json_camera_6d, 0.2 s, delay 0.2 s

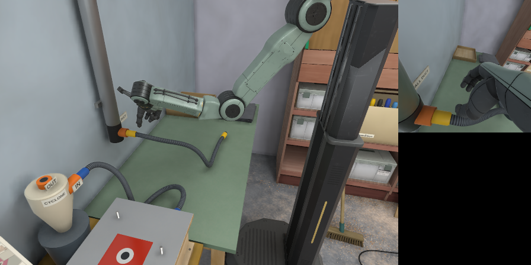R -253 -54 1158, -36 69 63, 46 -45 76, 47, tips 19 23 148, 31 89 150, 8 89 149, -13 48 79. Base. Camera 838, -1 -86 -52
{"arm": {"position": [-0.253, -0.054, 1.158], "rotation": [-0.812, -0.562, 0.157, 0.461, -0.453, 0.763], "gripper": 0.047, "thumb": [0.019, 0.023, 0.148], "index": [0.031, 0.089, 0.150], "middle": [0.008, 0.089, 0.149], "ring": [-0.013, 0.048, 0.079]}, "base": [0.000, 0.000, 0.000]}

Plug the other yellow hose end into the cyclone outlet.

{"arm": {"position": [-0.185, -0.060, 1.226], "rotation": [-0.677, -0.671, 0.303, 0.659, -0.370, 0.654], "gripper": 0.047, "thumb": [0.019, 0.023, 0.148], "index": [0.031, 0.089, 0.150], "middle": [0.008, 0.089, 0.149], "ring": [-0.013, 0.048, 0.079]}, "base": [0.000, 0.000, 0.000]}
